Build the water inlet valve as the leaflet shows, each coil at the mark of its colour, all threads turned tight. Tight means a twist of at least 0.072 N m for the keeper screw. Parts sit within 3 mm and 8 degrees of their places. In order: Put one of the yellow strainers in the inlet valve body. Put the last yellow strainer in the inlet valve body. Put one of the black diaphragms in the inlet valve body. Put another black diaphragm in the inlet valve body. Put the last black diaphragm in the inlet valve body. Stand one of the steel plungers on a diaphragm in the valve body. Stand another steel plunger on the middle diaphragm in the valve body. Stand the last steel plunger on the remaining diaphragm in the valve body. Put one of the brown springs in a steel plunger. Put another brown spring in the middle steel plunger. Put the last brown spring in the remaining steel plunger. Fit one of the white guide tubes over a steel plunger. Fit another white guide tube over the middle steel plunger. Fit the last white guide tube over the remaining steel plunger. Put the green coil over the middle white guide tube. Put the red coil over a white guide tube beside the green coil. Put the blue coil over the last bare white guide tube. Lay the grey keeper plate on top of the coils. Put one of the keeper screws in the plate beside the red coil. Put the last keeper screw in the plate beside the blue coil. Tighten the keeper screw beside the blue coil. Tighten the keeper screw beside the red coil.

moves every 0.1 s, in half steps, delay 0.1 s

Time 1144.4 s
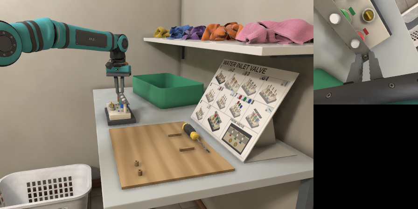C517 R455572541501600500400501502014

R500498498500374500500
R500496498500374502500
R499496496500372500500
R499496496500372500500
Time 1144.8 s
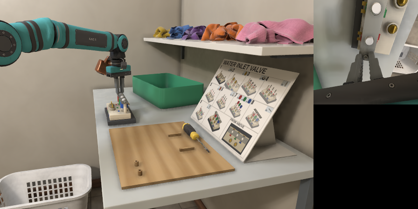C517 R455572541500600500429501430014

R499498496500372500500
R500496498498374500500
R500496498498374500500
R500496498500374500500
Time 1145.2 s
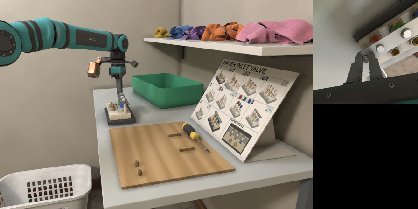C517 R455572541500600501501501400014

R500498498500374500500
R500498498500400498500
R500498498500442498500
hold
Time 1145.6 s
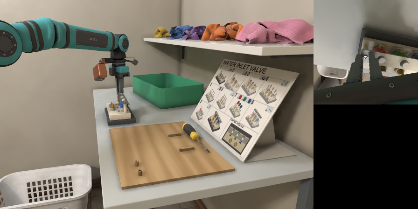C517 R456572541500600500569500428014

hold
hold
R498496498500548500486
R498496498500594500500
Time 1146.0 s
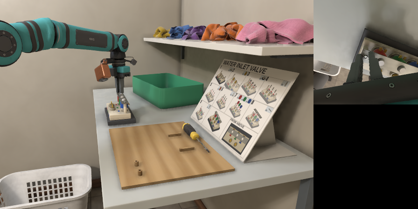C517 R456572541500600500576500435014

R500496498500626500500
R500496498502632502500
R500496498502634502500
R500496498502634502500
